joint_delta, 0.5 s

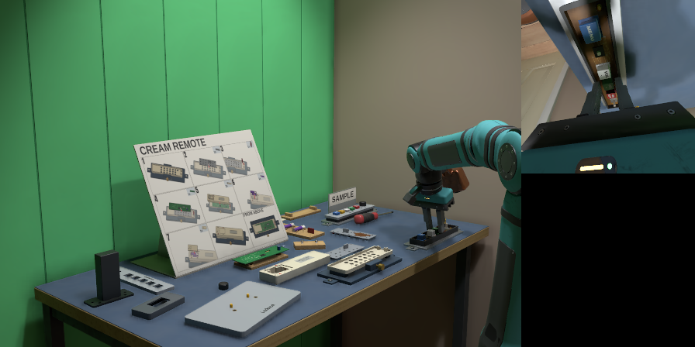R joints 48 -14 116 -15 66 53, 351 -406 36, -4 -31 -95, 99 -12 -1, 26. Camera -244 1280 514, 57 -80 -18, -82 -58 -1

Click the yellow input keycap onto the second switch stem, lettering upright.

R527537446484468438503
